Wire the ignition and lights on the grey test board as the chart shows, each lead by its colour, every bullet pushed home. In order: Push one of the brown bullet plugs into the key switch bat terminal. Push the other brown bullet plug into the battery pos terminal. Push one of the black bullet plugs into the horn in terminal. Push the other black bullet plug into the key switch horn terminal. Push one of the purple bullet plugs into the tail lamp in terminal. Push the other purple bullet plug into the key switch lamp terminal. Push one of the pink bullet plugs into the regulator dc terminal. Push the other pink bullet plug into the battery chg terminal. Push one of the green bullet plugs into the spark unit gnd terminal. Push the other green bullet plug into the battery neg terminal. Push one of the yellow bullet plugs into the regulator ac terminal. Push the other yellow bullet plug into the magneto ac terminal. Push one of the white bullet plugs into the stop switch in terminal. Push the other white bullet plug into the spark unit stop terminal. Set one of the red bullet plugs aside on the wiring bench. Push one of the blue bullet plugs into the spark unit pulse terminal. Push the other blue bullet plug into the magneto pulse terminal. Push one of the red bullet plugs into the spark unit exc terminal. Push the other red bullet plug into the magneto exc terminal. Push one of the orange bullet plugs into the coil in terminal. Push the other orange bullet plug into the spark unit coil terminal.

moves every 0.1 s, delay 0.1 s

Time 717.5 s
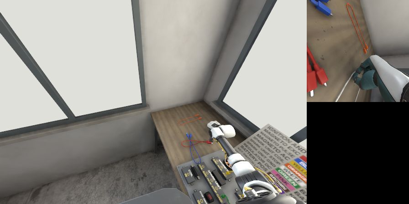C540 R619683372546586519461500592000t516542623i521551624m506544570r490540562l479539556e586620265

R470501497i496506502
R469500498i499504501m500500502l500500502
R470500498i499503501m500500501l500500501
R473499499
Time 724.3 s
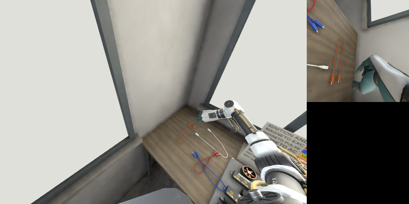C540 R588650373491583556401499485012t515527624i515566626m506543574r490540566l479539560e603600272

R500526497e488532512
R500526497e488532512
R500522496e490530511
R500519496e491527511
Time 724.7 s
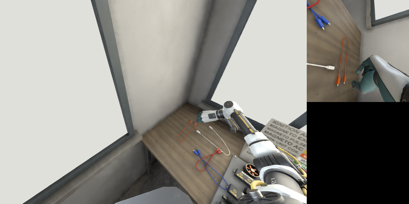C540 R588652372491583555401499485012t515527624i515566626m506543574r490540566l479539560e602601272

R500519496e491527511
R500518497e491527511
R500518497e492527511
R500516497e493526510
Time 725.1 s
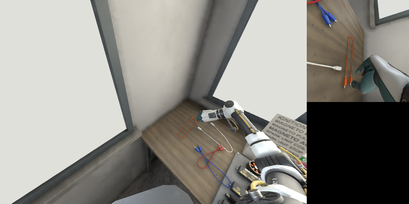C541 R589652371491583555401499485012t515527624i515566626m506543574r490540566l479539560e604600270

R500511497e495523509
hold
hold
hold
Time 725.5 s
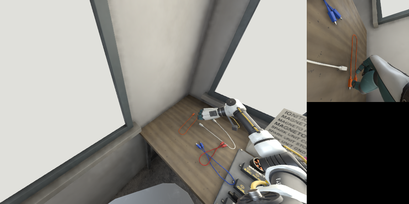C542 R589648369491583555401499485012t515527624i515566626m506543574r490540566l479539560e606597268

R500499496
hold
hold
R501497495501498500500
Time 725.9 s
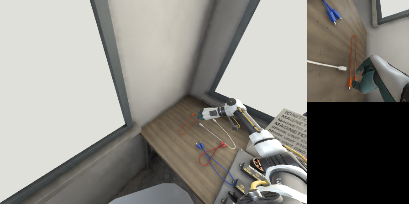C542 R589648369491583556401499485012t515527624i515566626m506543574r490540566l479539560e606597268

R501494493502496501500
R502488489503491501500
R503484484504486501500
R506478479506481502500
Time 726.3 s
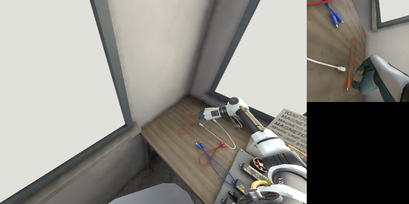C542 R589646367485581557403499477012t515527624i515566626m506543574r490540566l479539560e607595268

R508475476507477503500
R509476476508477503500
R508478477507479503500
R506483481505484502500
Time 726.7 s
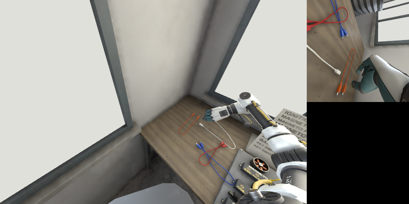C542 R591637359466575557414499449012t515527624i515566626m506543574r490540566l479539560e610589268

R505488485503488501500
R502493490502494500500
R501497493501498500500
hold
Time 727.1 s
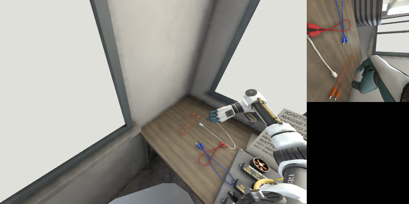C542 R593633356457572554422500437012t515527624i515566626m506543574r490540566l479539560e611586269

hold
R499499496
R499500496
R498505497
R497512498
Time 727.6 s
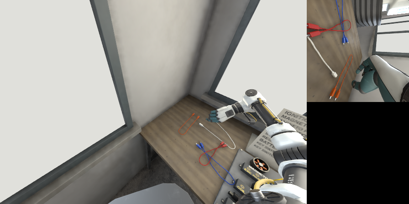C542 R593633356457572554422500437012t515527624i515566626m506543574r490540566l479539560e611586269

R495523500501501500500
R494532501501502500500
R493537502500503500500
R494536502
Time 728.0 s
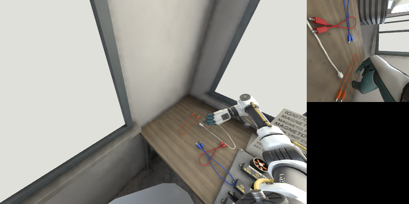C542 R592643357457572555421500438012t515527624i515566626m506543574r490540566l479539560e607592271

R494529502
R495522500501501499500
R496515498
R498509497
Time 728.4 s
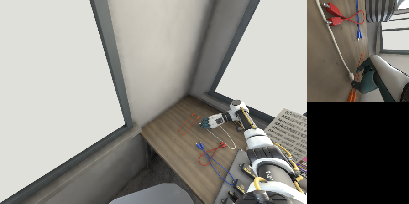C542 R590655359458572556420500440012t515527624i515566626m506543574r490540566l479539560e600599275

R499504497
R499502497
hold
hold
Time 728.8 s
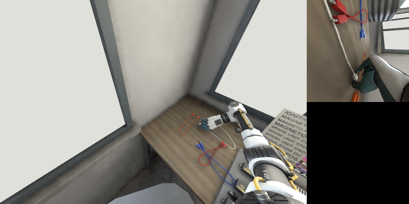C542 R590657360458572556420500440012t515527624i515566626m506543574r490540566l479539560e598601276

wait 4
Ri500501499
hold
hold
R499497496i500500501
Rt501503500
Rt500506500i500496500
R499498496i500494500
Rt500505500i500494500
